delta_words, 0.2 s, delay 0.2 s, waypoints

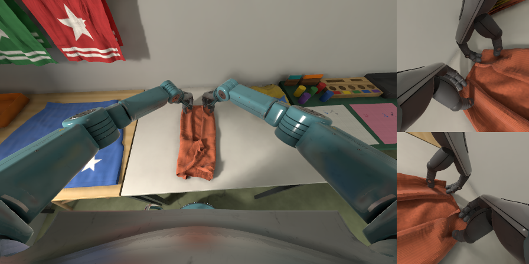R 55 547 510, 0 100 0, -48 0 88, 34, tips 15 22 124, 21 71 125, 4 71 125. L -58 548 506, 0 100 1, -37 1 -93, 34, tips 15 -22 124, 21 -71 125, 4 -71 125. Base. Head 0 57. Camera 1346, 0 84 54, 100 0 0

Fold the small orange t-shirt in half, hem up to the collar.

R right 2 down 3 near 3 tipaway 0 close 11t500506500i500494500m500492500 L left 2 down 3 near 4 tipaway 0 close 14t500492500i500509500m500507501 B500500500 E499500
